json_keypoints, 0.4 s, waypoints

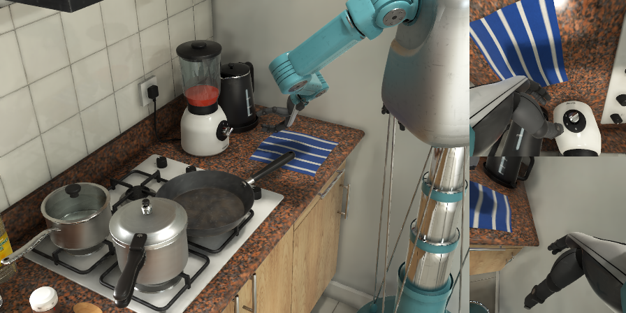R 282 27 140, 0 0 -100, 100 0 0, 96, tips 15 -12 123, 21 106 124, 4 106 125. L 406 435 130, 34 91 -23, -23 32 92, 55, tips 15 -12 124, 21 -82 125, 4 -82 125. Camera -1176 887 1022, 83 -18 -53, -24 -97 -3
{"right": {"points": [282.1, 27.4, 259.6, 224.1, 27.4, 139.6, 340.1, 27.4, 139.6], "thumb": [15.0, -12.0, 123.1], "index": [21.2, 105.6, 124.3], "middle": [4.0, 106.3, 125.3]}, "left": {"points": [364.5, 325.6, 157.5, 397.3, 446.8, 164.2, 414.5, 422.8, 95.2], "thumb": [14.9, -12.0, 124.0], "index": [20.9, -82.0, 125.3], "middle": [4.2, -82.0, 125.4]}}

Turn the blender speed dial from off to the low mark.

{"done": true}
